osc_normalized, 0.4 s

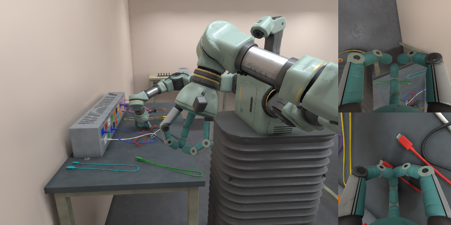R 561 -424 4, -15 -52 -84, 23 81 -54, 0, tips 0 -8 132, 6 0 133, -7 2 131. L 420 410 269, 35 13 -93, 87 32 38, 12, tips 0 14 132, 12 -7 132, -12 -7 133. Base. Camera 459 829 487, -4 -95 -30, -100 4 -2

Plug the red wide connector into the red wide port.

[0.001, 0.001, 0.045, 0.000, 0.000, 0.000, 0.76, 0.000, 0.000, 0.000, 0.000, 0.000, 0.000, 0.000, 0.000, 0.000, 0.000, 0.000, 0.000, 0.000, 0.000, 0.000, 0.82, 0.000, 0.000, 0.000, 0.000, 0.000, 0.000, 0.000, 0.000, 0.000, 0.000, 0.000, 0.000]
